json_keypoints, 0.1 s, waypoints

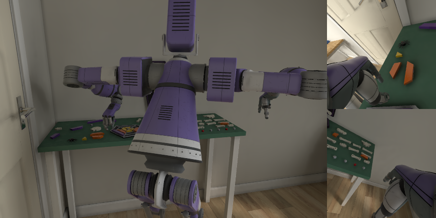R 360 -406 161, 0 0 -100, 98 17 0, 72, tips 15 -12 123, 15 106 124, 6 44 74, -10 40 66. L 178 417 57, 6 0 -100, 99 -13 6, 17, tips 15 -25 125, 16 -69 125, 6 -44 74, -10 -40 66. Base. Camera -866 -209 469, 93 27 -25, 28 -96 1
{"right": {"points": [359.6, -405.6, 281.3, 314.7, -413.6, 161.2, 405.1, -397.5, 161.5], "thumb": [15.1, -12.3, 123.0], "index": [15.3, 105.6, 123.7], "middle": [6.0, 43.5, 74.2], "ring": [-10.0, 40.0, 65.8]}, "left": {"points": [170.6, 417.6, 176.9, 196.2, 415.1, 58.2, 159.9, 419.9, 56.0], "thumb": [15.2, -24.8, 124.5], "index": [15.6, -68.9, 125.5], "middle": [5.8, -44.0, 74.4], "ring": [-9.8, -40.3, 66.0]}, "base": [0.0, 0.0, 0.000]}

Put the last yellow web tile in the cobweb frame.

{"right": {"points": [360.3, -405.3, 281.5, 315.7, -413.3, 161.4, 405.3, -397.4, 161.6], "thumb": [14.9, -12.0, 123.1], "index": [16.3, 105.6, 124.2], "middle": [5.9, 43.3, 74.7], "ring": [-10.0, 40.1, 65.7]}, "left": {"points": [154.5, 441.4, 177.4, 177.6, 443.6, 58.2, 140.9, 441.5, 56.8], "thumb": [15.4, -24.7, 124.5], "index": [15.4, -69.2, 125.5], "middle": [5.7, -44.0, 74.4], "ring": [-9.8, -40.3, 66.2]}, "base": [0.1, -0.2, 0.000]}
